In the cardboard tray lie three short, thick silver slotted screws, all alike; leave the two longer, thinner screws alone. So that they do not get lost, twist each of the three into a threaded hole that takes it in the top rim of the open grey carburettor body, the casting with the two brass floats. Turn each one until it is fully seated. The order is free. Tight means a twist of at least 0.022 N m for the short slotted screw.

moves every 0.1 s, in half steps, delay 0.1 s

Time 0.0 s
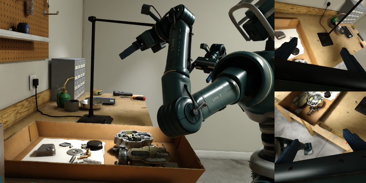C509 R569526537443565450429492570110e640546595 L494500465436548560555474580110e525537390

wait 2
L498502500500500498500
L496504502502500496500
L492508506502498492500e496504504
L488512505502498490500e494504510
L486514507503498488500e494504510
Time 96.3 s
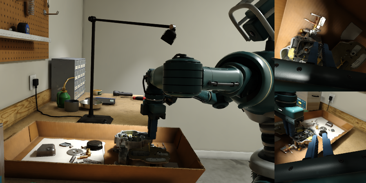C509 R512549504428521433432458560012e614557576 L516575462500600500549500413012e524513388

L500500500500392500497
L500500500500390500497
L500500500500406500497
L500500500500484500500
L500500500500566500500
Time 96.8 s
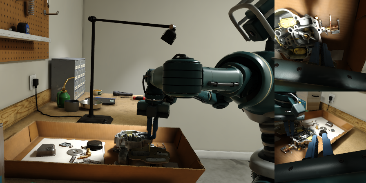C509 R512549504428521433432458560012e614557576 L516575462500600500595500468007e524513388

L500500500500602500500
L500500500500610500497
L500500500500610500500
L500500500500610500500
L500500500500608500500
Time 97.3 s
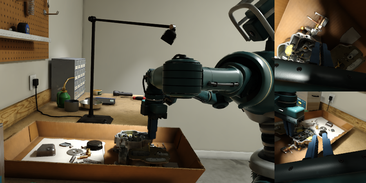C509 R512549504428521433432458560012e614557576 L516575462500600499523500403006e524513388

L500500500500608500500
L500500500500608500500
L500500500500610500500
L500500500500610500500
L500500500500608498500
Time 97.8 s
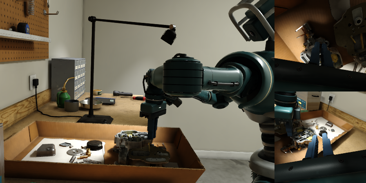C509 R512549504428521433432458560012e614557576 L516575462499600500428500431006e524513388

L500500500500608498500
L500500500500610500500
L500500500500610502500
L500500500500608500500
L500500500500610500500
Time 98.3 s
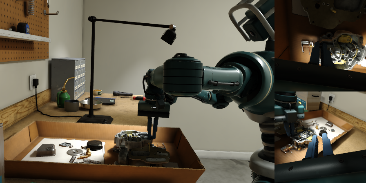C509 R512549504428521433432458560012e614557576 L516575462500600500404500527006e524513388

L500500500500610500500
L500500500500608500500
L500500500500608500500
L500500500500608500500
L500500500500610500500
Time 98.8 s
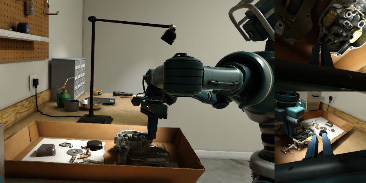C509 R512549504428521433432458560012e614557576 L516576462500600500474500597006e524512388

L500500500500610500500
L500500500500608500500
L500500500500608500500
L500500500500610500500
L500500500500608500500
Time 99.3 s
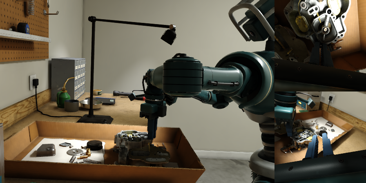C509 R512549504428521433432458560012e614557576 L516576462500600500571500570006e524513388

L500500500500600500500
L500500500500562500500
L500500500500522500500
hold
hold
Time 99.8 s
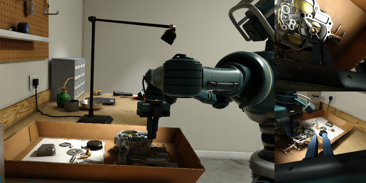C509 R512549504428521433432458560012e614557576 L516576462500600500596500529006e524513388

L500500500500454500506
L500500500500408502500
L500500500500392502500
L500500500500390500500
L500500500500390500500
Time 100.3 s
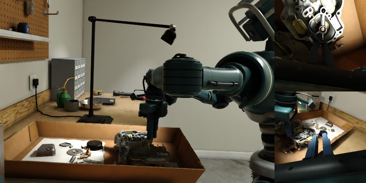C509 R512549504428521433432458560012e614557576 L516576462500600500549500587012e524513388

L500500500500392500500
L500500500500392500500
L500500500500390500500
L500500500500390500500
L500500500500392500500
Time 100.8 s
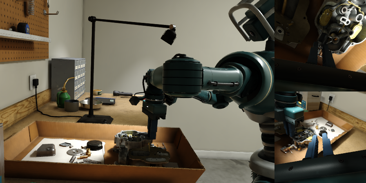C509 R512549504428521433432458560012e614557576 L516576462500600500450500586012e524513388

L500500500500392500500
L500500500500390500500
L500500500500392500500
L500500500500392500500
L500500500500392500500
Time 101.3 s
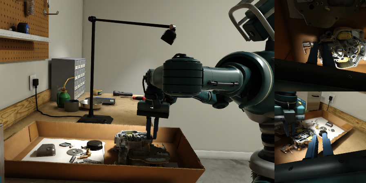C509 R512549504428521433432458560012e614557576 L516576462500600500400500500012e524513388

L500500500500390500500
L500500500500390500500
L500500500500392500500
L500500500500392500500
L500500500500392500500
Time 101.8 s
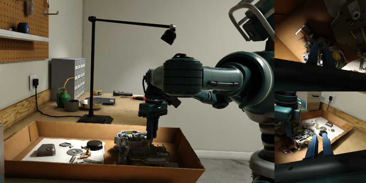C509 R512549504428521433432458560012e614557576 L516576462500600500449500414012e524513388

L500500500500390500500
L500500500500390500500
L500500500500392500500
L500500500500392500500
L500500500500390500500
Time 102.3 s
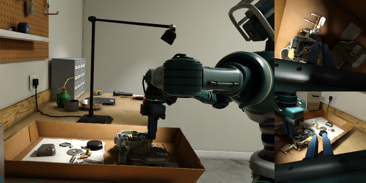C509 R512549504428521433432458560012e614557576 L516576462500600500548500412012e524513388

L500500500500390500497
L500500500500390500497
L500500500500406500497
L500500500500484500500
L500500500500566502500
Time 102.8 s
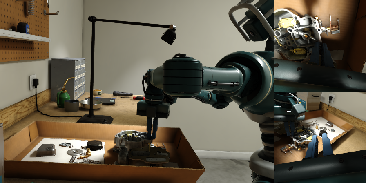C509 R512549504428521433432458560012e614557576 L516576462500600500595500468007e524513388

L500500500500602500500
L500500500500610500500
L500500500500610500500
L500500500500610500500
L500500500500608500500
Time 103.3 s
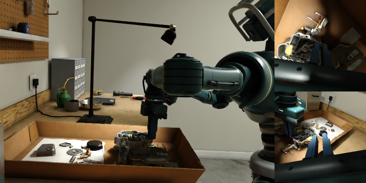C509 R512549504428521433432458560012e614557576 L516576462500600500523500403007e524513388

L500500500500608500500
L500500500500610500500
L500500500500608500500
L500500500500608500500
L500500500500610500500
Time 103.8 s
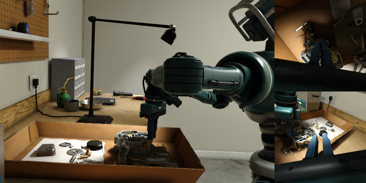C509 R512549504428521433432458560012e614557576 L516576462500600500428500431007e524512388

L500500500500610500500
L500500500500608500500
L500500500498608500500
L500500500500608500500
L500500500500610500500
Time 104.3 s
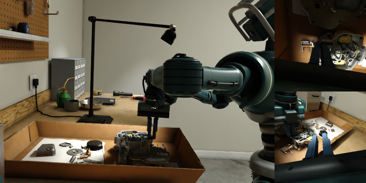C509 R512549504428521433432458560012e614557576 L516576462500600500404500527007e524512388

L500500500500610500500
L500500500500608500500
L500500500500608500500
L500500500500608500500
L500500500500610500500
